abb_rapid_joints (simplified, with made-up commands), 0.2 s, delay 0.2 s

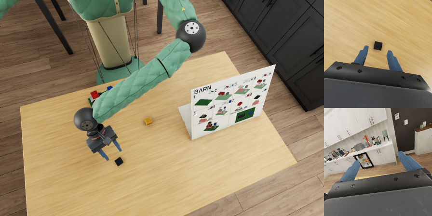R joints 56 57 -9 131 46 -76 -136, 689 -382 677, 99 15 -7, 14 -98 -14, 110. L joints 83 2 -102 80 -130 81 101, 858 -217 75, 55 14 -82, 24 -97 0, 53. Torso joints 679. Camera 1038 -111 857, -35 21 -91, 39 92 6
T_ROB_R: MoveAbsJ [55.8,56.6,-9.0,131.2,46.4,-76.2,-135.7], v10, fine, tool0;
T_ROB_R: g_MoveTo 110.0;
T_ROB_L: MoveAbsJ [83.1,2.3,-102.3,80.3,-130.2,80.6,100.5], v10, fine, tool0;
T_ROB_L: g_MoveTo 53.5;
Set_torso [678.7];

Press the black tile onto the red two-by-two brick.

T_ROB_L: MoveAbsJ [82.2,1.7,-102.8,77.5,-131.3,78.9,99.8], v60, fine, tool0;
